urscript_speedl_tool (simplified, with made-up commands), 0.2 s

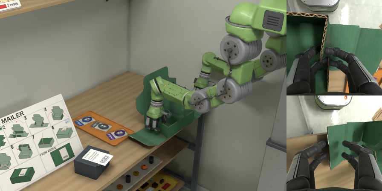R 332 1054 1894, -22 94 -25, -62 -34 -71, 42, tips 19 -29 146, 18 29 147, -18 28 147, -18 -29 147. L 82 1070 1619, -4 100 -6, -63 -7 -77, 0, tips 19 -17 130, 18 -33 147, -18 -22 147, -18 -7 133. Base. Camera 1091, 1 47 88, 100 -3 0

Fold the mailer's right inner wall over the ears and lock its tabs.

right: speedl(in_tool([-0.004, 0.063, 0.054, -0.02, 0.00, 0.00]), a=5)
right: rq_move(171)
right: set_thumb([0.000, 0.000, 0.000])
right: set_index([0.000, 0.000, 0.000])
right: set_middle([0.000, 0.000, 0.000])
right: set_ring([0.000, 0.000, 0.000])
left: speedl(in_tool([0.000, 0.000, 0.000, 0.00, 0.00, 0.00]), a=5)
left: rq_move(255)
left: set_thumb([0.000, 0.000, 0.000])
left: set_index([0.000, 0.000, 0.000])
left: set_middle([0.000, 0.000, 0.000])
left: set_ring([0.000, 0.000, 0.000])
set_base([0.000, 0.000, 0.00])
